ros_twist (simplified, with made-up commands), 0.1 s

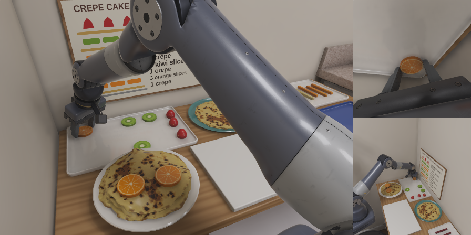R 753 95 21, 40 13 -91, -31 95 0, 53. Base. Camera 107 256 437, 64 -55 -53, -65 -76 -1

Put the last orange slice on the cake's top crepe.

twist: {linear: {x: 0.000, y: 0.000, z: 0.079}, angular: {x: 0.05, y: -0.05, z: 0.00}}
gripper: {position: 0.050}
cmd_vel: {linear: {x: 0.000, y: 0.000}, angular: {z: 0.00}}
